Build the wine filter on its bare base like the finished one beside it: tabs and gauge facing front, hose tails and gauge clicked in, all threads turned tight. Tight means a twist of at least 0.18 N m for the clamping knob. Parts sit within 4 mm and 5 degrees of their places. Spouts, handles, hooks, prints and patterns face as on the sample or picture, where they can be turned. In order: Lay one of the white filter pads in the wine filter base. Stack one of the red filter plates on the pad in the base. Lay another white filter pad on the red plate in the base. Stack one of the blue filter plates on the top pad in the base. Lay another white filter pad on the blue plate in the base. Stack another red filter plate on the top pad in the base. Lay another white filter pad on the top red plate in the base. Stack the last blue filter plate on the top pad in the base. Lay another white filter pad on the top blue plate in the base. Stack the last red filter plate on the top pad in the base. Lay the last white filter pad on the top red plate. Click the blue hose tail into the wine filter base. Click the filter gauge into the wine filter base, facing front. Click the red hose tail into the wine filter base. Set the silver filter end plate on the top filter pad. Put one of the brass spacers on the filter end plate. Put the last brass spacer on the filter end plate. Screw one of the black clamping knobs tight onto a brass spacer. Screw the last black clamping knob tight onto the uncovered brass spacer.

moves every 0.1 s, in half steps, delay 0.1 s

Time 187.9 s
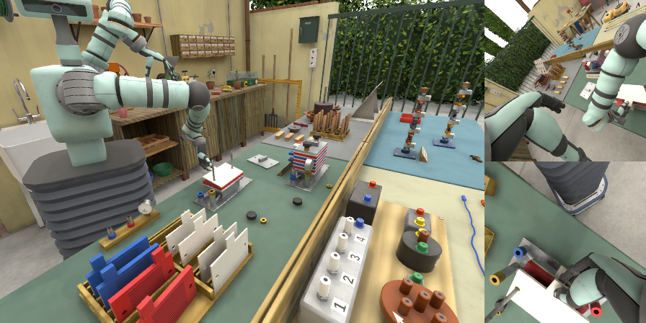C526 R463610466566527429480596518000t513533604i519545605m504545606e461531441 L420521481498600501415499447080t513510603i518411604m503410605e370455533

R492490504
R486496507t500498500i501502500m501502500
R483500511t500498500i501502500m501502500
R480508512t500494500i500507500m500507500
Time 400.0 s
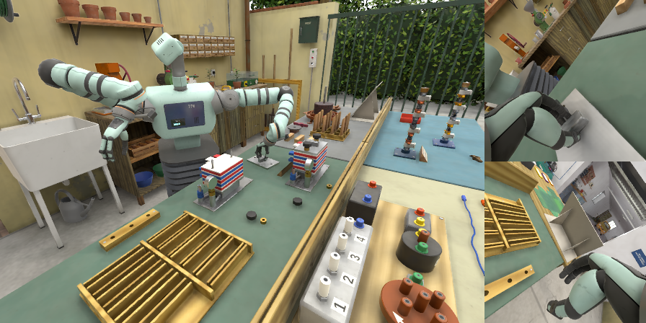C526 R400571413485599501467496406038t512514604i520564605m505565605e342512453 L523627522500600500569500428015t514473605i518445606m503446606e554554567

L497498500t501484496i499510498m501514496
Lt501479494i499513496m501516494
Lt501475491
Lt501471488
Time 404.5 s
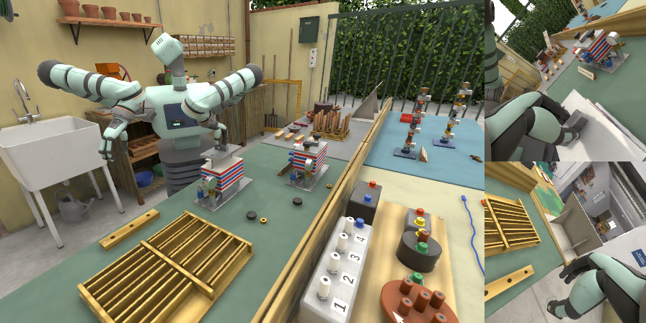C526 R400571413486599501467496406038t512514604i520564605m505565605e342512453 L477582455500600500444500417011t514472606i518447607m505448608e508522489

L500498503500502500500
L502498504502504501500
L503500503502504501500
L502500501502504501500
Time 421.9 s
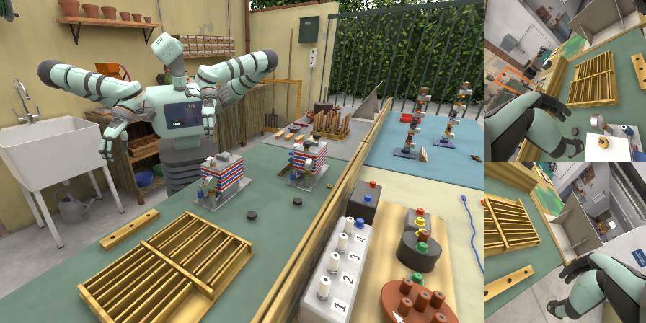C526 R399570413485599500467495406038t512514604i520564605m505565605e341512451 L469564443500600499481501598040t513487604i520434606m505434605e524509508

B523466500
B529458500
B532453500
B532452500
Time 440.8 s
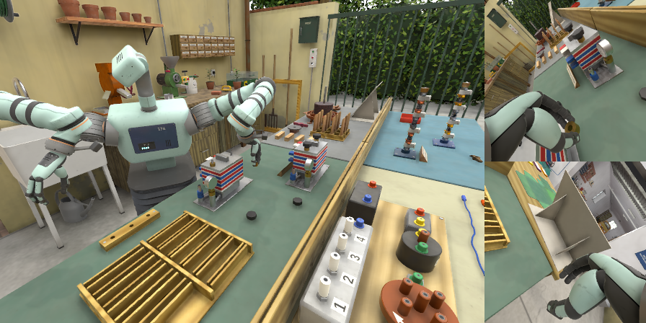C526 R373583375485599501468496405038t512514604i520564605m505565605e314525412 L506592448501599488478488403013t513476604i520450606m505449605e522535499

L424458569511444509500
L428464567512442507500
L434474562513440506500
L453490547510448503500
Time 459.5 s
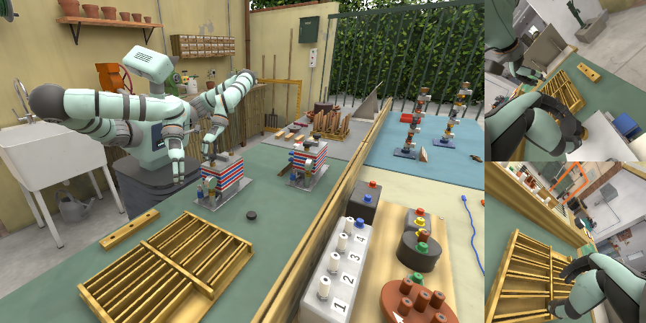C526 R451583396488599492529496404038t512514604i520564605m505565605e382525392 L469588443501600500546500589028t512482604i521441605m506440605e502529532

hold
L497500503
L497504503500506500500t503482495m499509497
L499504502500540500500
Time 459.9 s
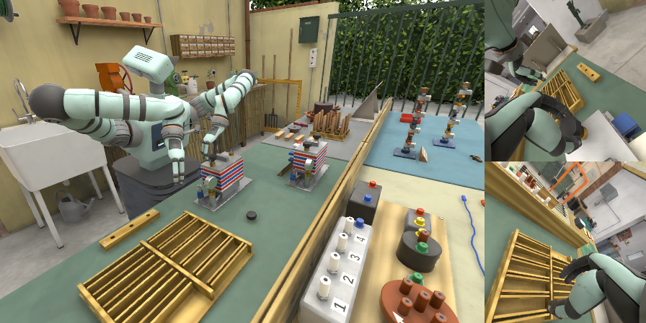C526 R451583396488599492529496404038t512514604i520564605m505565605e382525392 L469588443501600500546500589028t512482604i521441605m506440605e502529532

L499504502500576500500t503479494i498510498m499510497
L499504502502592501500t503476493i498511497m500511496
L499504502502596501500t502474492i498512497m500512496
L496504502500596500500
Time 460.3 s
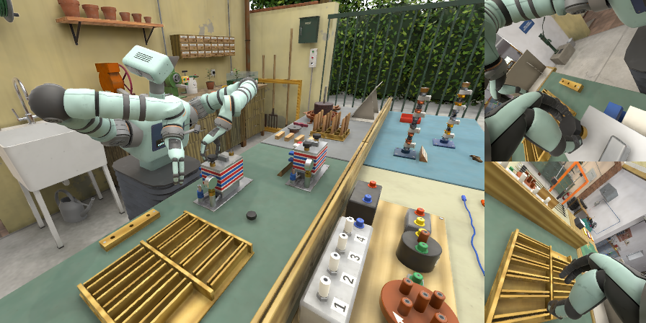C526 R451583396488599492529496404038t512514604i520564605m505565605e382525392 L469588443501600500586499550028t514481604i520441605m505441604e503541522

L496504502500588500500
L496504502502554501500
L496504502502520501500
L497504503
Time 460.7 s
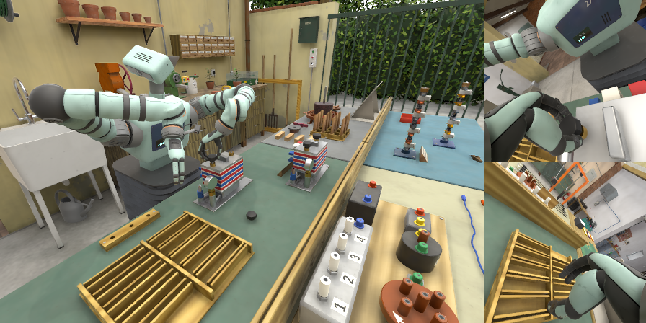C526 R451583396488599492529496404038t512514604i520564605m505565605e382525392 L469588443500600500600500503028t514482604i520441605m505441604e499543513

hold
Lt500480494i499509498m500508497
L497502503t500493499i500503500m500503500
Lt500501500i500499500m500499500
L497500503t500501500i500499500m500499500
Lt500501500i500498500m500498500
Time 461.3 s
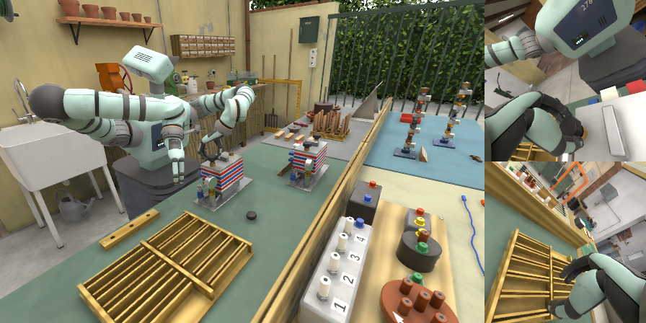C526 R451583396488599492529496404038t512514604i520564605m505565605e382525392 L469588443500600500600500501032t514485604i520440605m505440604e499543513

Lt500501500i500497500m500497500
Lt500505500i500494500m500494500
Lt499509500i500491500m500491500
Lt499508500m500492501
L499496502498500499500t499504500i500495500
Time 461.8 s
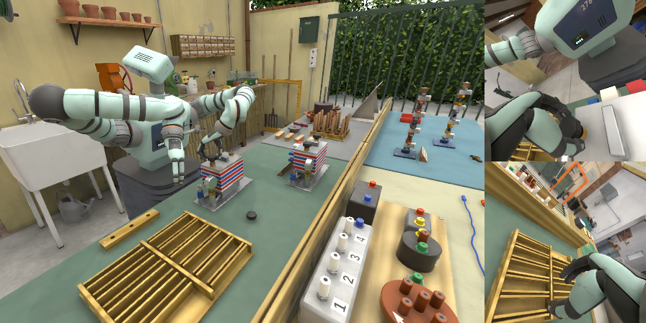C526 R451583396488599492529496404038t512514604i520564605m505565605e382525392 L469589443500600500600500501045t514490604i520433605m505433605e499543513

hold
L496496502
L479494488
L462490473
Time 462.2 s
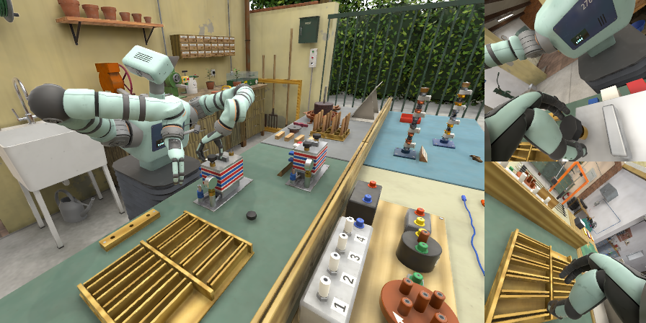C526 R451583396488599492529496404038t512514604i520564605m505565605e382525392 L468588443500600500600500501050t513493604i520430605m505430605e498542511

L453492478
L451494496t500495500
L456494521
L468496541t505492501
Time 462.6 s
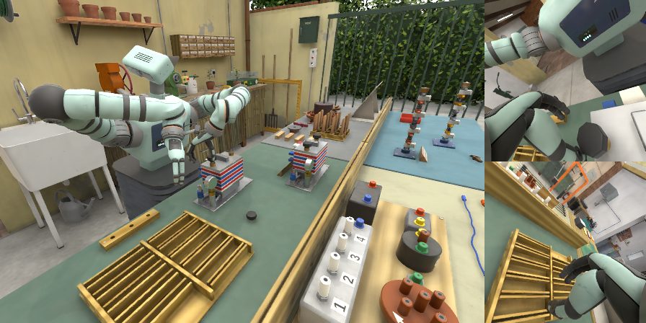C526 R451583395488599492529496404038t512514604i520564605m505565605e382525392 L459588439500600500600500501053t508495604i520430605m505430605e495542509

L496496549
L521498546t507499501
L536500528t505503500
L545502506t503506500
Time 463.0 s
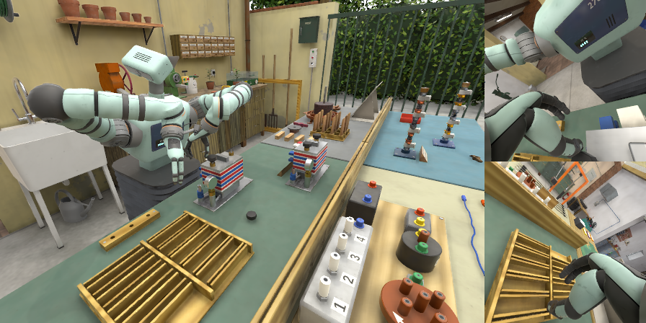C526 R451582396488599492529496404038t512514604i520564605m505565605e382525392 L458587448500600499600500501042t515485605i520430605m505430605e500541516

L538502485t499508500
L526500469t497508500
L504498461t493506500
L483498462t492502500
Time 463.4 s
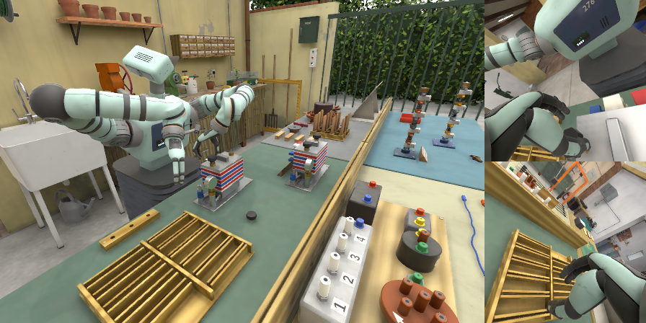C526 R451582396488599492529496404038t512514604i520564605m505565605e382525392 L466588445500600500600500502051t520493605i520430605m505430605e499542514

L464498478t492497500
L454498495t494493500
L458498519t498491500
L469498540t502491500
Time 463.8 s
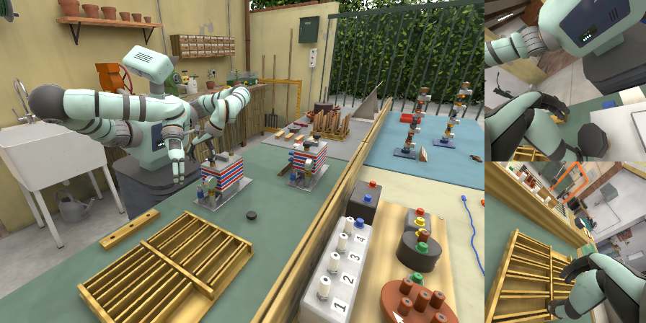C526 R451583396488599492529496404038t512514604i520564605m505565605e382525392 L460588438501600500600499501056t508499604i520430605m505430605e495542508

L496498549t505494500
L518498547t508498501
L537500531t508503501
L548502509t506507501
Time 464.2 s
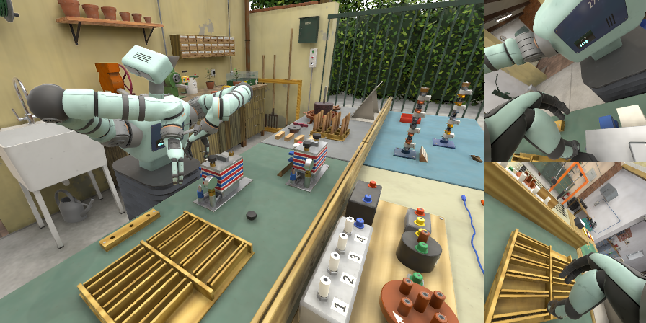C526 R451582396488599492529496404038t512514604i520564605m505565605e382525392 L457587447501600499600499501041t509484603i520430605m505430605e499541514

L543502484t502510501
L527500468t498511501
L502500460t494509500
L481500460t492504500
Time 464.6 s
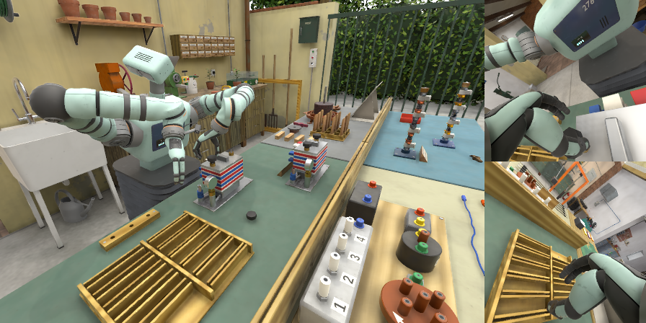C526 R452583396488599492529496404038t512514604i520564605m505565605e382525392 L466588443500600500600500502052t519495605i520430605m505430605e498543511

L464498478t492498500
L454498495t494494500
L459498521t498492500
L471498541t502491501
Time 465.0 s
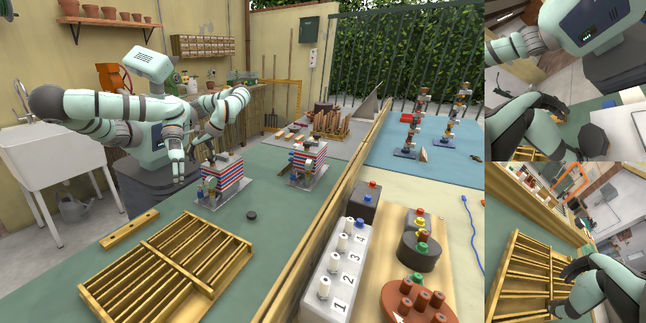C526 R451583396488599492529496404038t512514604i520564605m505565605e382525392 L460588438501600500600499501057t508499604i520430605m505430605e495543508

L494498547t506493501
L518500547t510498501
L537500531t510503501
L548502509t507508501
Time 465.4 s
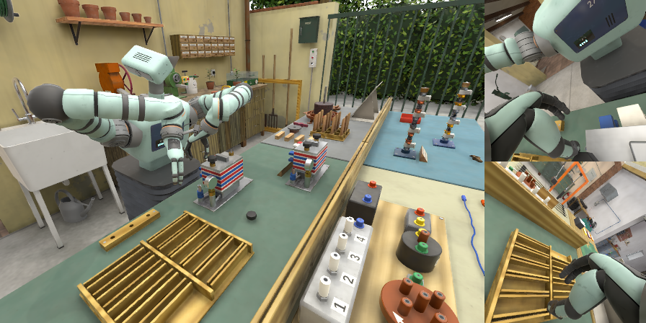C526 R451582396488599492529496404038t512514604i520564605m505565605e382525392 L458588447501600499600499501040t511483604i520430605m505430605e500542516

L541502485t502510501
L527502468t498510500
L504500459t495508500
L481498460t493504499
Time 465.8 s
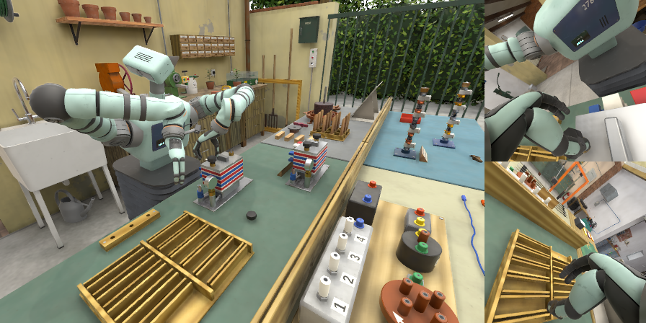C526 R451583396488599492529496404038t512514604i520564605m505565605e382525392 L466588443500600500600500502052t520495605i520430605m505430605e498543511

L464498478t492499500
L454498498t494494500
L458498522t498493500
L469498540t502491500
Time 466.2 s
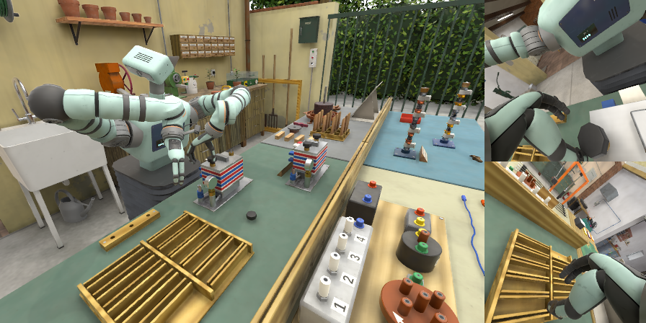C526 R451583396488599492529496404038t512514604i520564605m505565605e382525392 L459589439501600500600499501056t507499604i520430605m505430605e496543508

L494498547t506493501
L518498547t510497501
L537500531t510503501
L549502510t507507501
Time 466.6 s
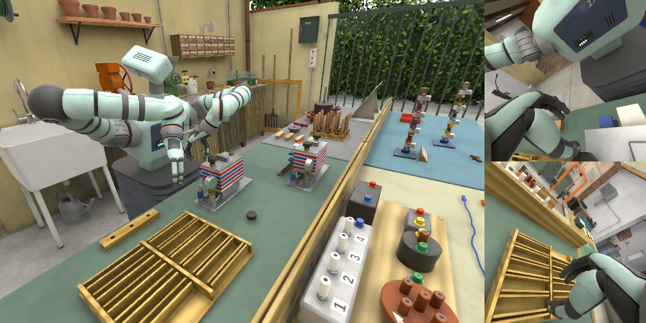C526 R451582396488599492529496404038t512514604i520564605m505565605e382525392 L458588447501600499600499501041t512483604i520430605m505430605e500542516

L554502485t502510501
L547500472t498510500
L527500481t496508500
Lt496503500
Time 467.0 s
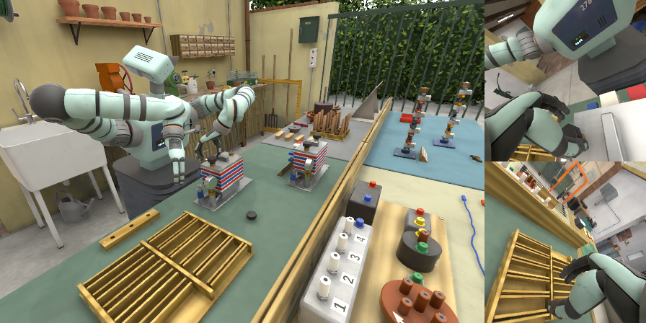C526 R451583396488599492529496404038t512514604i520564605m505565605e382525392 L468589445500600500600500501048t517491605i520430605m505430605e500543514

Lt497499500
hold
hold
hold
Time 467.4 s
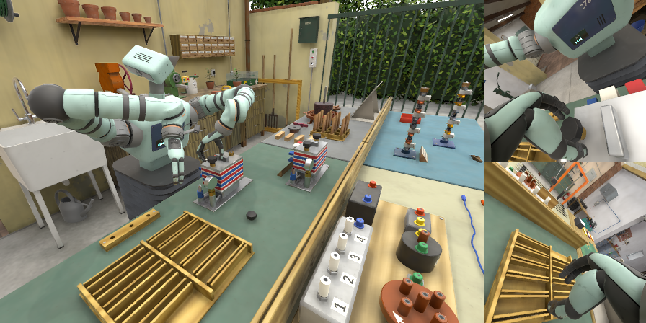C526 R451582396488599492529496404038t512514604i520564605m505565605e382525392 L469589444500600500600500501051t513493604i520430605m505430605e499543513

L500498500
hold
L497498503
L497498503500494500500
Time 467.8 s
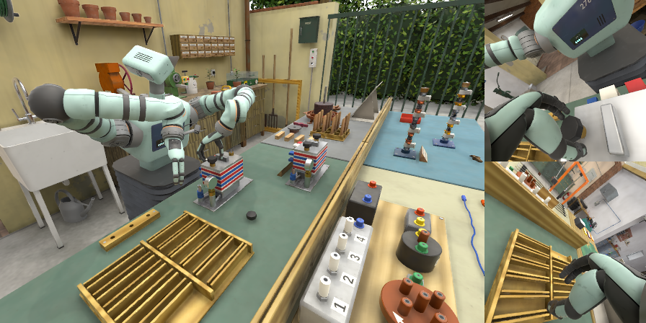C526 R451583396488599492529496404038t512514604i520564605m505565605e382525392 L469589443500600500600500501050t513493604i520430605m505430605e499543513

L500498503500466500500
L500498503500434500500e526494550
L500496506500420500500
L499496504499418502500
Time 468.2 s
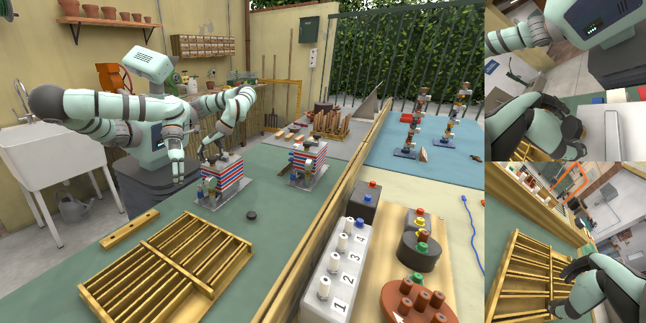C526 R451583396488599492529496404038t512514604i520564605m505565605e382525392 L469589443501600500596499527050t513493604i520430605m505430605e502543519

L497496503497418500500
L497496503499420502500
L497496503499438502500
L499496502499458502500
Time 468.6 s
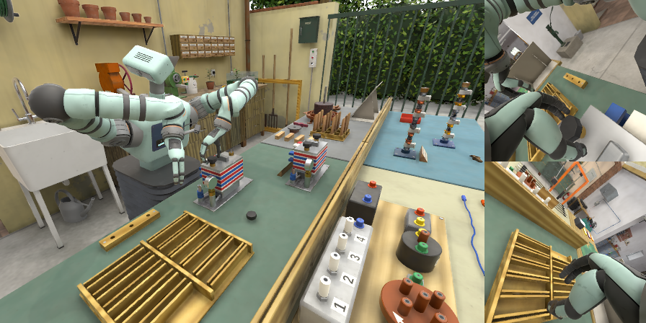C526 R451582396488599492529496404038t512514604i520564605m505565605e382525392 L469589444501600500563500578050t513493604i520430605m505430605e504535530

L499496502500466500500
L496498502502470501500e477460499
L493500502502472501500e435410487
L500496503500480500500e432414487
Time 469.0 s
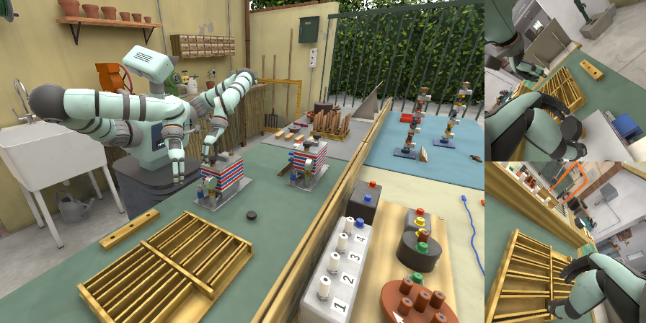C526 R451583396488599492529496404038t512514604i520564605m505565605e382525392 L468590444499600501536500593050t513493604i520430605m505430605e495520531

L503492503498490499500
L500496503
hold
hold
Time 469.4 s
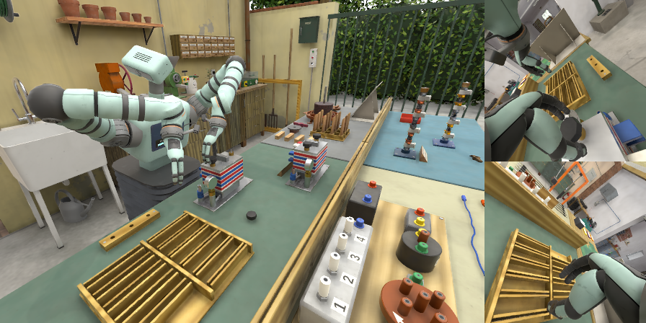C526 R451583396488599492529496404038t512514604i520564605m505565605e382525392 L469589443500600500529500596050t513493604i520430605m505430605e491515531

hold
Lt500495500i500506500m500505500
hold
Lt499495500m500505500
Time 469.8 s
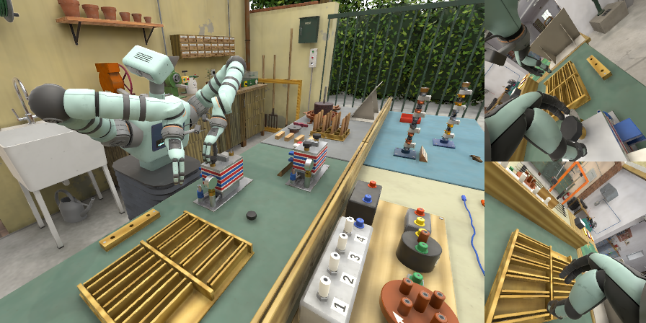C526 R451582396488599492529496404038t512514604i520564605m505565605e382525392 L469589444500600500529500596046t513491604i520432605m505432605e491515531

Lt499495500i500505500m500505500
Li500505500m500505500
Lt500496500m501505500
Lt500496500i500502500m501505500
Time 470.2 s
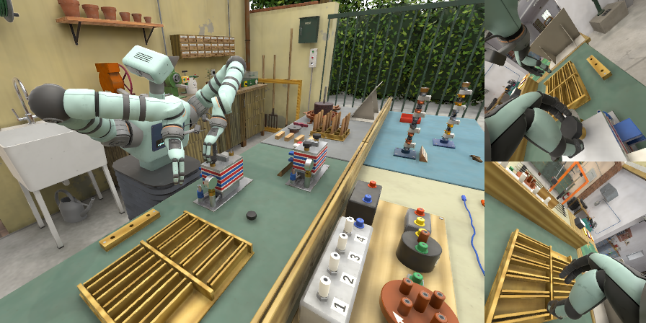C526 R451583396488599492529496404038t512514604i520564605m505565605e382525392 L469589443500600500529500596035t512485604i520438605m505438606e491515531

Lt500496500i500499500m500500499
Lt501490498i499505499m500506498
Lt502477494i498512498m499512496
Lt504467487i498518495m499518493
Lt503468488
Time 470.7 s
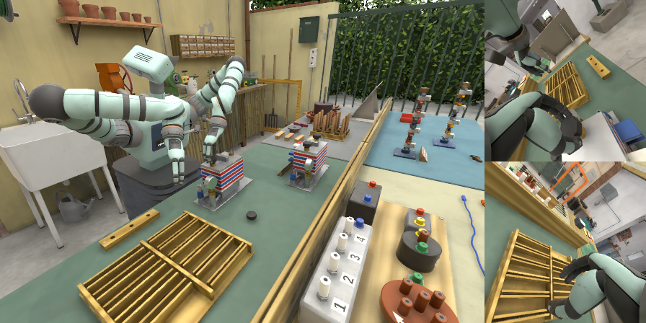C526 R451583396488599492529496404038t512514604i520564605m505565605e382525392 L469589444500600500529500596030t513482604i520440605m505439605e491515531

Lt503469489i498517495m500518493
Lt501477493i498512497m500513496
L499496502500520497500
L500496503500562497500
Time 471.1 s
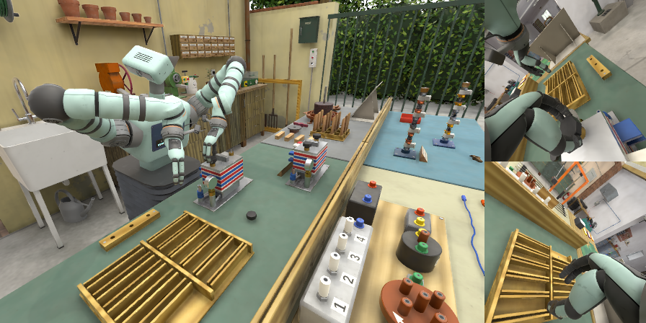C526 R451582396488599492529496404038t512514604i520564605m505565605e382525392 L469589443501600500535500594029t513482604i520441605m505440605e493517531

L502496504500594500500t501474492i499513497m500513496
L503496503502606501500t502471490i499514496m500515494
L500496503500608500500t502468488i498517495m500517493
L499496502500610500500t502467487m499518493
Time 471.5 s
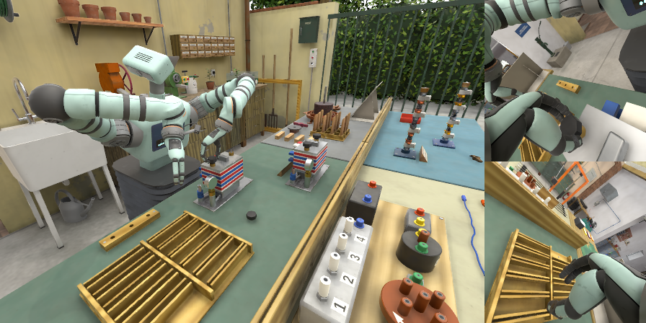C526 R451583396488599492529496404038t512514604i520564605m505565605e382525392 L469589443501600500590499543028t513481604i521441605m505440605e501536523

L497496503502588501500
L497496503500544500500
hold
hold
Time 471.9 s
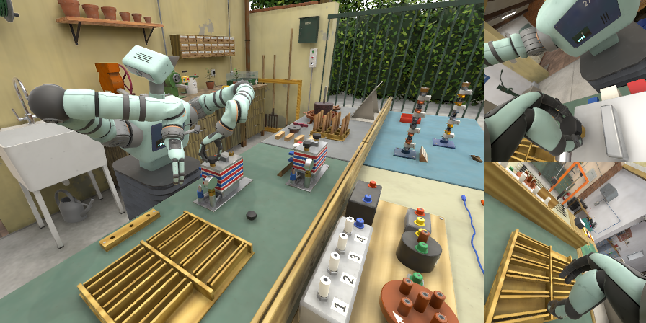C526 R451583396488599492529496404038t512514604i520564605m505565605e382525392 L469590444500600500600500505028t514481604i520441605m504441605e498539514

hold
L499494502500500500500
L499494502500504500500
L497496503501536498500
L497496503500572497500
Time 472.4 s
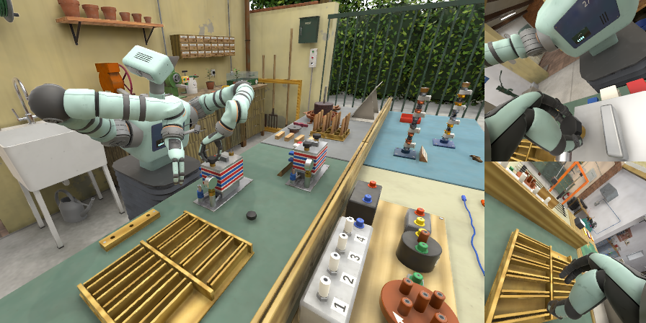C526 R451583396488599492529496404038t512514604i520564605m505565605e382525392 L469590444500600500600500499028t514481604i520441605m504441605e496540511

L499496502498586499500t501467487m501517493
L497496503500586500500
L497494503501556498500
L497494503501520498500
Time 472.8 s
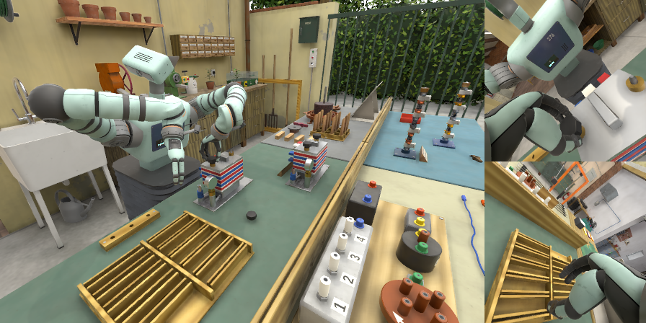C526 R451583396488599492529496404038t512514604i520564605m505565605e382525392 L469590443499600500582501443028t513482604i520441605m505441605e485539499

hold
hold
hold
L497494503498500499500
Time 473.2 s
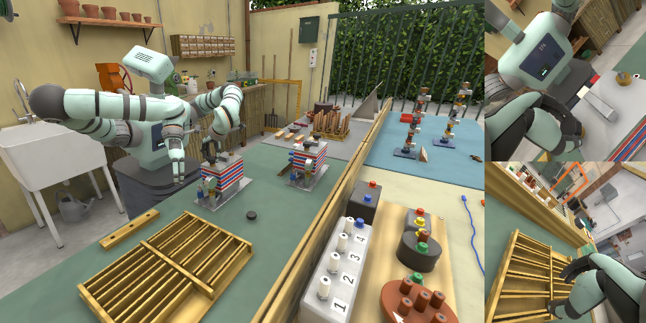C526 R451583396488599492529496404038t512514604i520564605m505565605e382525392 L469590443500600500580500440028t513481604i520441605m505441605e485539499

Lt500481495i499510498m500510497
Lt500498500i500501500m500501500
Lt500501500i500499500m500499500
Lt500501500i499499500m500499500
Lt500501499i499498499m500498499
Lt499502499m500498499
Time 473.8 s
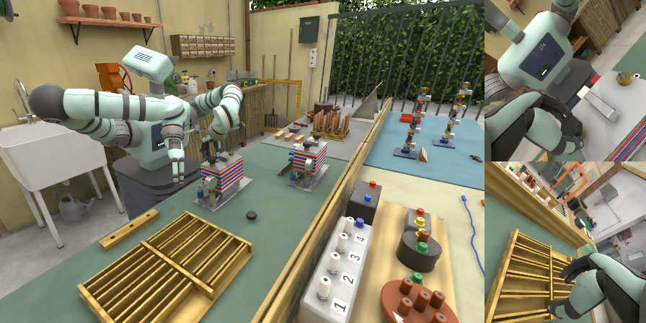C526 R451583396488599492529496404038t512514604i520564605m505565605e382525392 L469589443500600500580500440033t514484605i521439606m505439606e485539499

Lt499507499i500492499m500492499
Lt499509500i500487500m500489500
Lt500507500i500490500m500493500
Lt500503500i500497500
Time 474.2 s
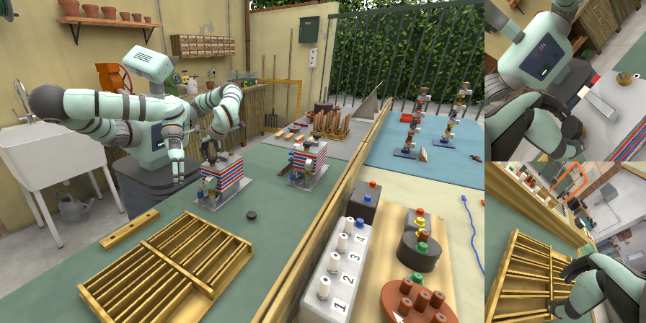C526 R451583396488599492529496404038t512514604i520564605m505565605e382525392 L469589443500600500580500440049t513491604i520429605m505430605e485539499

Li500502500
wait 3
L499498504
L499498504500498500500
L499498504500480500500
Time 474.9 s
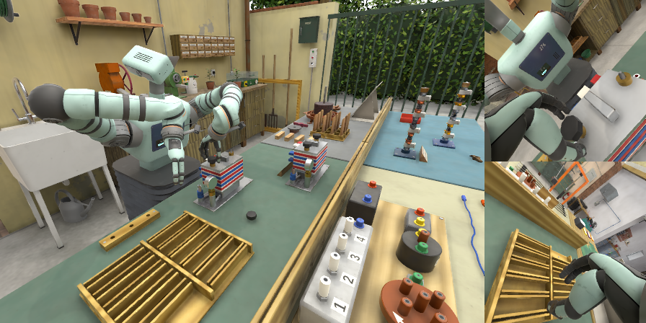C526 R451583396488599492529496404038t512514604i520564605m505565605e382525392 L469589443500600500580500440051t513493604i520429605m505429605e485539499

L499498504498444499500
L500498506498414499500
L500496506499404502500e559500573
L499496504499402502500
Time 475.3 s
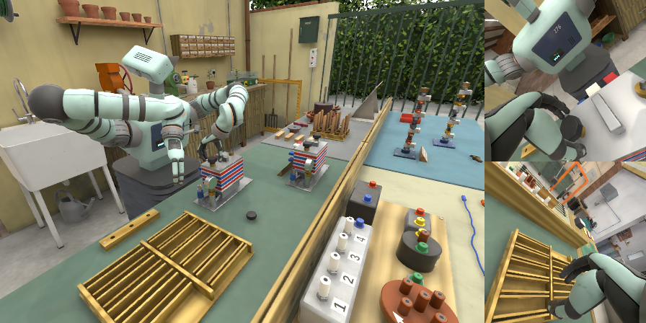C526 R451583396488599492529496404038t512514604i520564605m505565605e382525392 L469590443501600500596499474051t513493604i520429605m505429605e493540507

L497496503499400502500
L497496503499402502500
L499494502499402502500
L499496502499402502500
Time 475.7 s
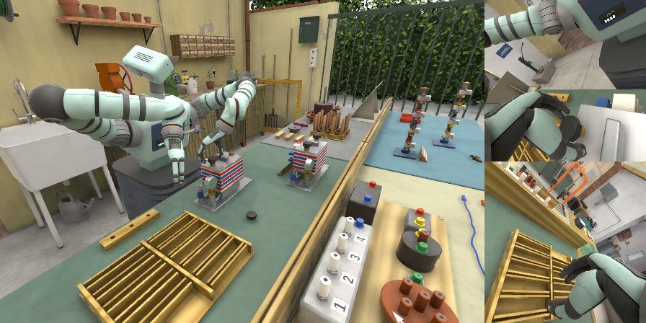C526 R451583396488599492529496404038t512514604i520564605m505565605e382525392 L469590443501600501589499546051t513493604i520429605m505429605e502536523

L497496503497402500500
L497494503497420500500e446410517
L497492503499460502500
L499496502
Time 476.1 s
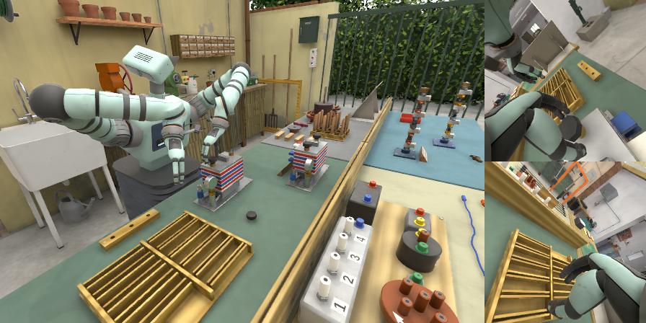C526 R451582396488599492529496404038t512514604i520564605m505565605e382525392 L469589444500600500536500593051t513493604i520429605m505429605e493517531

hold
hold
hold
hold
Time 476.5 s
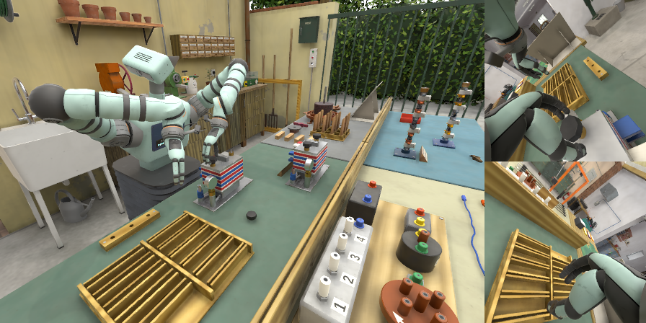C526 R451583396488599492529496404038t512514604i520564605m505565605e382525392 L469589443500600500534500594051t513493604i520429605m505429605e493517531

L495496503
hold
hold
Lt500496500i500503500m500502500
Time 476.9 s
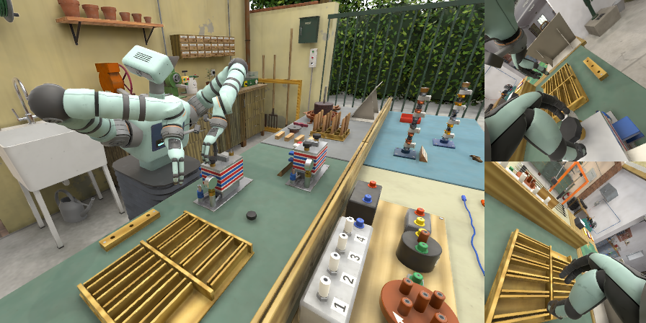C526 R451583396488599492529496404038t512514604i520564605m505565605e382525392 L469589443500600500534500594051t513493604i520429605m505429605e493517531

Lt500493500i500506500m500505500
hold
Lt500495500i500505500m500505500
Lt500496500i500505500m500505500
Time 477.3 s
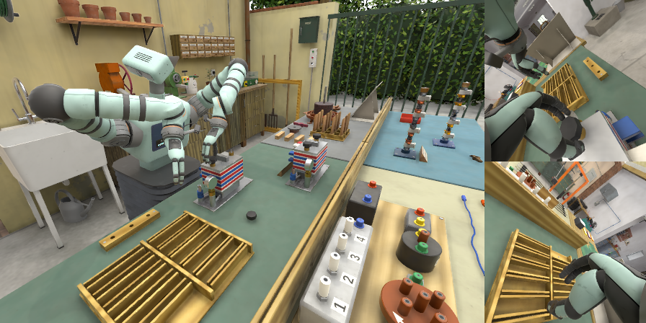C526 R451583396488599492529496404038t512514604i520564605m505565605e382525392 L469589443500600500534500594040t513487604i520435605m505433605e493517531

Lt500496500m500505500
Li500504500m500505500
Lt500502500i500504500m500505500
Li500504500m500500499
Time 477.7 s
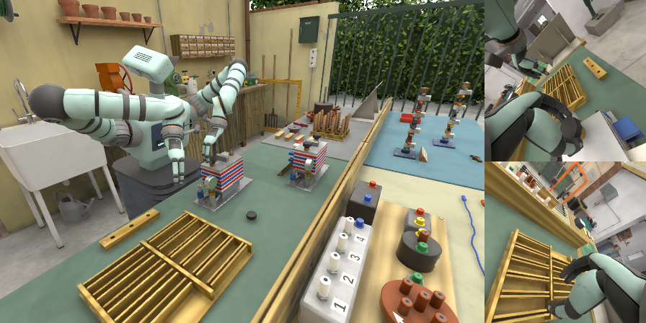C526 R451583396488599492529496404038t512514604i520564605m505565605e382525392 L469589443500600500534500594033t513485604i520439605m505438606e493517531

Lt501489498i499504499m500505498
Lt502475494i498510497m500511496
Lt503465488i498515495m499517494
Li498516495
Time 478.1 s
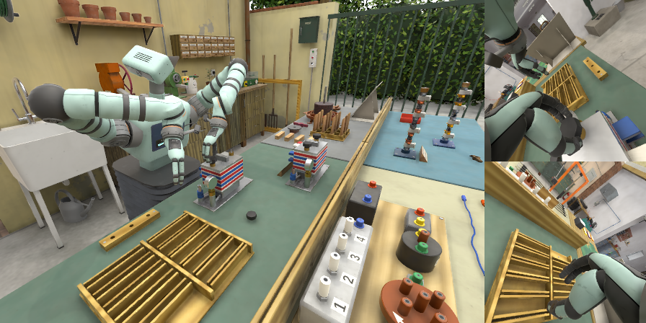C526 R451583396488599492529496404038t512514604i520564605m505565605e382525392 L469589443500600500534500594030t513483604i520441605m505439605e493517531

Li498517495m499518494
L499496502500504500500
L499496502500540500500
L500496503501582498500t503467487
